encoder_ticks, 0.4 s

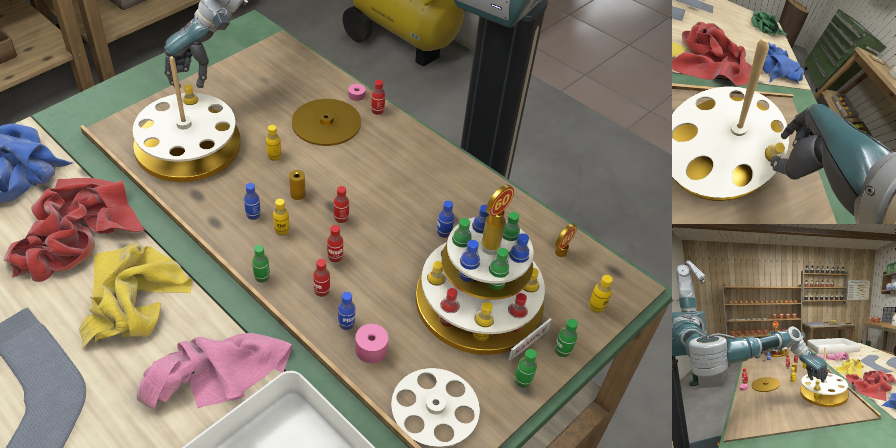R joints 72 71 -72 98 -130 71 -101, 595 -401 118, 13 12 -98, 72 -70 1, 19, tips 15 23 125, 15 71 125, 7 43 71, -10 40 65, -22 40 58. Torso joints 619. Base. Camera 1490 715 1193, -53 -42 -74, -62 78 0
2863,2854,1227,3159,571,2854,898,19,15,23,125,15,71,125,7,43,71,-10,40,65,-22,40,58,619,0,0,2048

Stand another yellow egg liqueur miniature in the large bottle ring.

2896,2822,1222,3243,575,2913,921,19,15,23,124,15,70,125,6,43,74,-10,40,65,-21,39,59,619,0,0,2048
